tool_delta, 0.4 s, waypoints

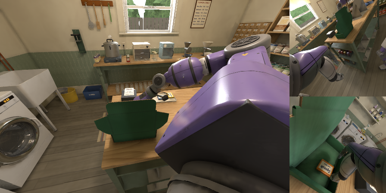R -23 409 406, -1 100 9, -98 0 -18, 41, tips 15 8 124, 15 85 125, 6 44 74, -10 40 66. L -480 354 -39, 10 99 4, -44 8 -89, 22, tips 15 -21 124, 15 -73 125, 7 -43 74, -10 -40 66. Base. Head -54 36. Camera 1389, 0 58 81, 100 0 0

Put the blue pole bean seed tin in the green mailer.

R429436487503500537501t500500500i500500500m500500500r500500500 L499499500500500500499t500501500i500500500m499500501r500500500 B500500500 E502500
